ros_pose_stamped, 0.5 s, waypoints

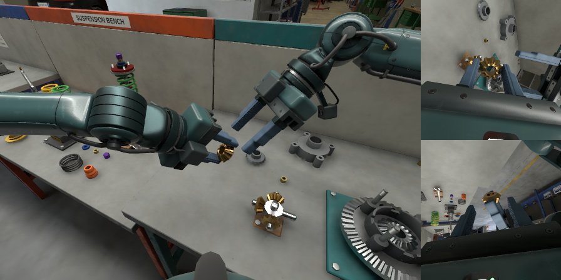R 399 -64 249, -11 63 -77, -98 -18 0, 62. L 393 -26 214, 37 -68 -63, 12 -64 76, 42. Base. Camera 115 0 474, 77 0 -64, 0 -100 0
right_pose: {position: {x: 0.3992, y: -0.0643, z: 0.2490}, orientation: {x: -0.722, y: 0.602, z: 0.260, w: 0.219}}
right_gripper: {position: 0.0617}
left_pose: {position: {x: 0.3932, y: -0.0256, z: 0.2145}, orientation: {x: 0.893, y: 0.132, z: 0.148, w: 0.405}}
left_gripper: {position: 0.0424}
base: {forward: 0.0000, left: 0.0000, turn_left: 0.000}

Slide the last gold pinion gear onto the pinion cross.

right_pose: {position: {x: 0.3945, y: -0.0347, z: 0.2054}, orientation: {x: -0.727, y: 0.599, z: 0.256, w: 0.218}}
left_pose: {position: {x: 0.3932, y: -0.0255, z: 0.2147}, orientation: {x: 0.892, y: 0.133, z: 0.148, w: 0.405}}
left_gripper: {position: 0.0330}
base: {forward: 0.0002, left: 0.0001, turn_left: 0.000}
